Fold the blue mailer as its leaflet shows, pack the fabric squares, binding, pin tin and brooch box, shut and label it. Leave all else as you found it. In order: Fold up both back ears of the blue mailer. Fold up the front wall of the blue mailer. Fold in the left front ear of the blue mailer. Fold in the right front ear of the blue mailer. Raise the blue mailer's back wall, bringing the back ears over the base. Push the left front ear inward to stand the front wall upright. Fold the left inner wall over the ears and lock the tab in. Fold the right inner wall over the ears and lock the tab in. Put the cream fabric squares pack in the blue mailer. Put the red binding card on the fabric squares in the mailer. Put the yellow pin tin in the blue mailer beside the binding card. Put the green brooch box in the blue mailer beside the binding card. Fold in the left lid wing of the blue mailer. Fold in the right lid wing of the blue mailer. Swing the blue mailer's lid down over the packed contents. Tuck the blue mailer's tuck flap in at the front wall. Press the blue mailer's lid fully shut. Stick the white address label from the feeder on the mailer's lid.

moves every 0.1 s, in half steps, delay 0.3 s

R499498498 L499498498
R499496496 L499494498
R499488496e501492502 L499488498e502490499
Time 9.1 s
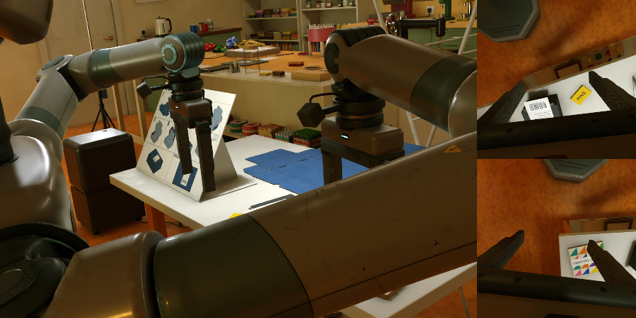C516 R534586426500600500461500592128e552532345 L468587514500600500461500592128e394533555

R499478496e501482502 L499476496e502478499
R499464498e501468502 L499464496e502466501
R499454498e501458502 L499452496e504454501
R499442498e501448502 L499442498e504446501
R498432499e499440502 L499432498e504440499
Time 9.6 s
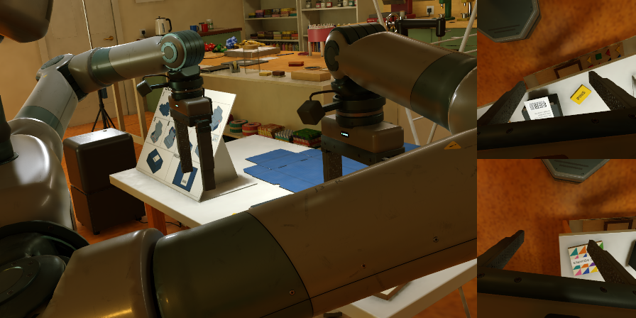C516 R534584426500600500461500592128e552531345 L468586515500600500461500592128e394532555

R497434497e499442502 L499432498e504442499
R497440497e501446502 L497440497e504446499
R499442496e501448502 L497440497e504444501
R499440498e501444502 L499442496e504442501
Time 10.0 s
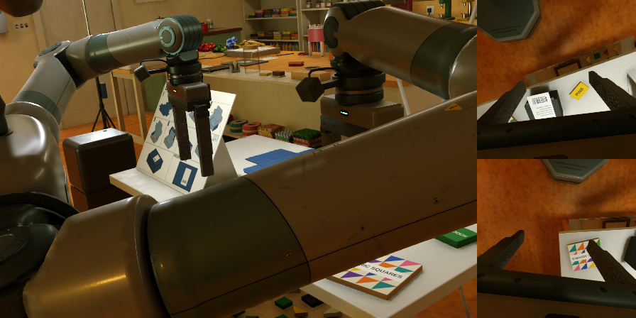C516 R534576426500600500461500592128e552523345 L468577514500600500461500592128e395524555

R499440498e501444502 L499438498e504440501
R499438498e501442502 L499438498e504440499
R499442498e501446502 L499440498e502442499
R499444498e501448502 L499444498e502446499
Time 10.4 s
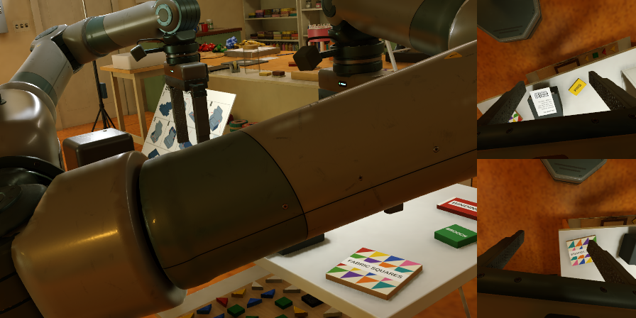C516 R534567426500600500461500592128e552514345 L468568514500600500461500592128e395515555

R499450496e501452502 L499448496e502448501
R499446496e501450502 L499446496e504448501
R499446496e500450500 L497446497e504446501
R499442496e501446502 L497442497e502446501
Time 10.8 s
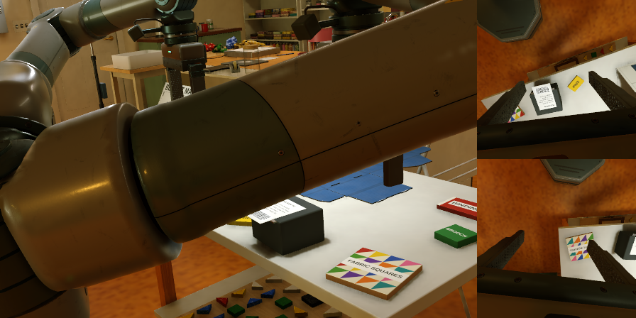C516 R534558426500600500461500592128e552505345 L468559515500600500461500592128e395506555

R499442496e501444502 L497440497e502442501
R498438499e501442502 L499438498e504440501
R499440498e501442502 L499438498e504438499
R499442498e501446502 L499442498e504442499
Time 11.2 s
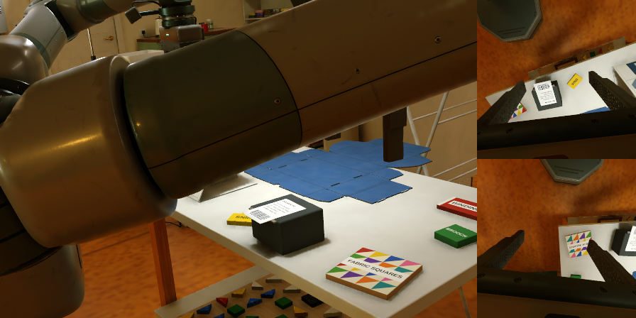C516 R534549426500600500461500592128e552496345 L468550514500600500461500592128e395498555

R499446496e501448502 L499444496e504444499
R499446496e501450502 L499446496e504446501
R499444496e501448502 L499444496e504444501
R499442496e501446502 L499442496e504444501
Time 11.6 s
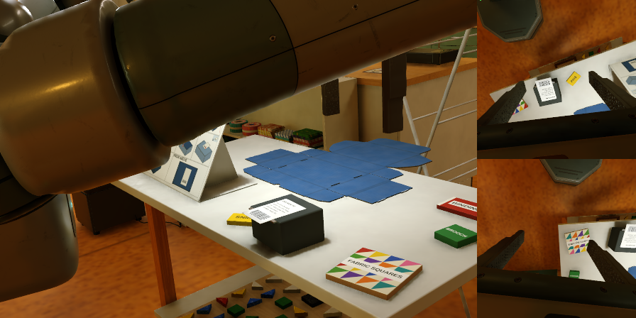C516 R534540426500600500461500592128e552487345 L468541515500600500461500592128e394488555

R497444497e501448502 L499444496e502444501
R497452497e502452501 L499452498e502448501
R498464499e502464501 L499464498e502458501
L498478499
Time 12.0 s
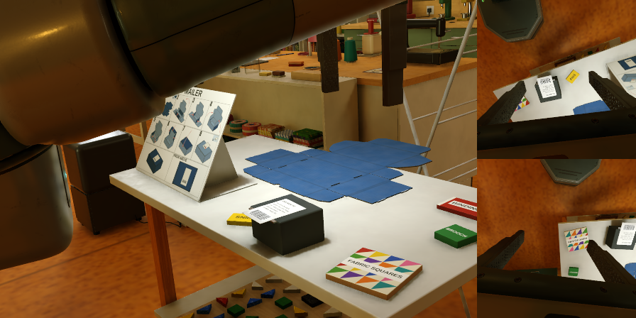C516 R534531426500600500461500592128e552478345 L468533514500600500461500592128e395480555

R499490496
hold
R499496496 L499494496
hold
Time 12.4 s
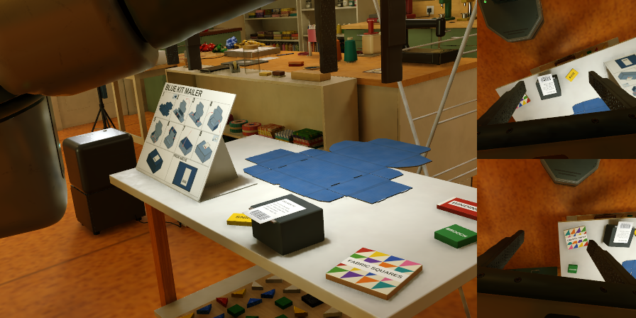C516 R534525426500600500461500592128e552472345 L468527515500600500461500592128e394473555

hold
hold
hold
B501503500
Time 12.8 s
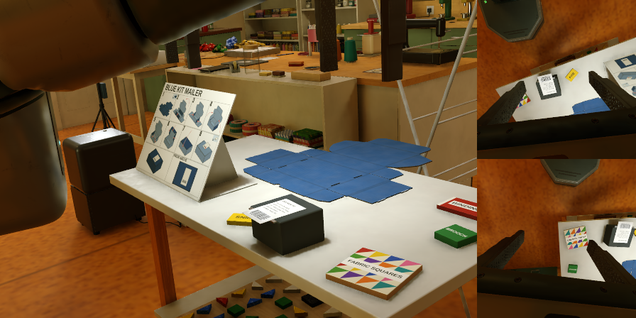C516 R534525426500600500461500592128e552471345 L468526515500600500461500592128e394472555

B504508502
B507516503
B511525505
B514533506
B517539508
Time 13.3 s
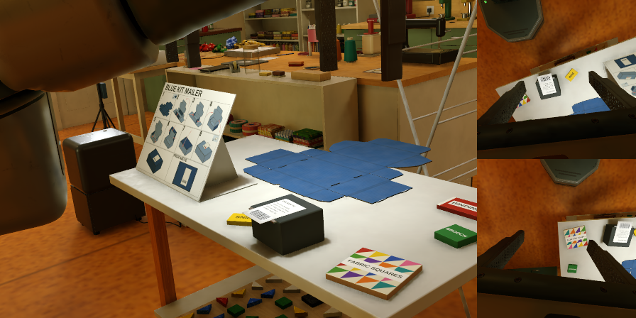C516 R534525427500600500461500592128e552471346 L467526515500600500461500592128e394472557

B520545509
B523551510
B524556510
B526559511
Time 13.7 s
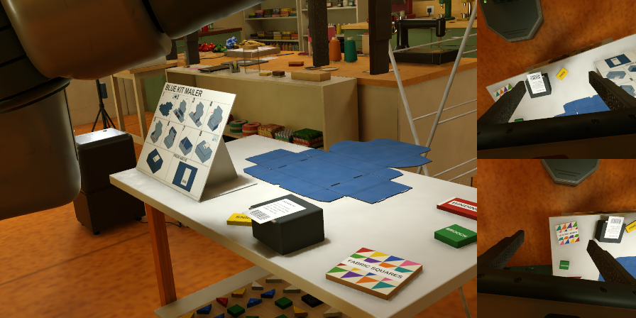C516 R533525444500600500459500591128e553471363 L465526531500600500459500591128e391472570

B527562512
B528565513
B528566513
B529566513
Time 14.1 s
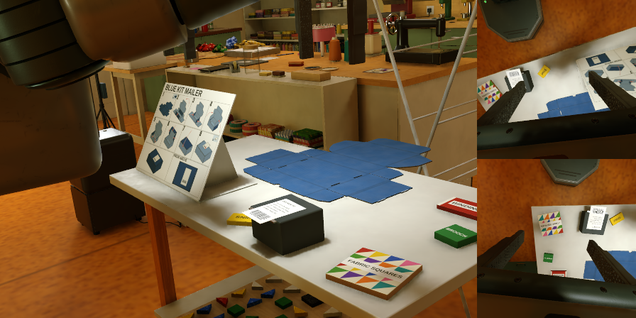C516 R532525473500600500456500590128e554471393 L461526558500600500456500590128e386472595

B528565513
B528564513
B526561512
B525557511
